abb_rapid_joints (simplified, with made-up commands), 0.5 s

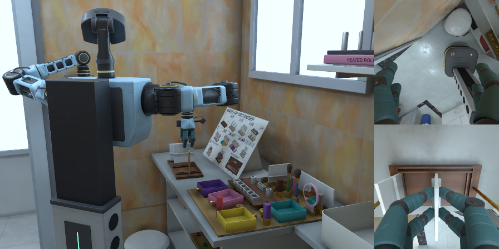R joints 90 38 -100 96 -91 80 24, 490 -143 130, 0 -1 -100, -83 -56 0, 0, tips 19 -8 131, 19 8 132, -19 8 131, -19 -9 131. L joints 147 82 -121 122 110 -107 131, 354 337 328, 0 0 -100, 0 -100 0, 112, tips 19 66 131, 19 -66 131, -19 -66 131, -19 66 131. Torso joints 740. Base. Camera -952 -696 568, 91 35 -21, 36 -93 -1
T_ROB_R: MoveAbsJ [90.4,37.7,-100.4,95.9,-91.4,80.1,24.2], v10, fine, tool0;
T_ROB_R: g_MoveTo 0.1;
T_ROB_R: Set_thumb [18.6,-8.1,131.1];
T_ROB_R: Set_index [18.6,8.2,131.5];
T_ROB_R: Set_middle [-18.6,7.9,130.9];
T_ROB_R: Set_ring [-18.6,-8.7,130.5];
T_ROB_L: MoveAbsJ [146.8,82.2,-121.4,122.5,109.6,-107.1,131.2], v10, fine, tool0;
T_ROB_L: g_MoveTo 111.7;
T_ROB_L: Set_thumb [18.6,66.1,131.0];
T_ROB_L: Set_index [18.6,-66.1,131.0];
T_ROB_L: Set_middle [-18.6,-66.1,131.0];
T_ROB_L: Set_ring [-18.6,66.1,131.0];
Set_torso [740.1];
Set_base [0.0,0.0,0.0];

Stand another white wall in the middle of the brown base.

T_ROB_R: MoveAbsJ [89.5,36.9,-100.6,95.3,-92.1,78.9,24.5], v20, fine, tool0;
T_ROB_R: g_MoveTo 0.0;
T_ROB_R: Set_thumb [18.6,5.6,124.5];
T_ROB_R: Set_index [18.6,-13.0,120.7];
T_ROB_R: Set_middle [-18.6,-11.1,120.5];
T_ROB_R: Set_ring [-18.6,8.9,121.2];
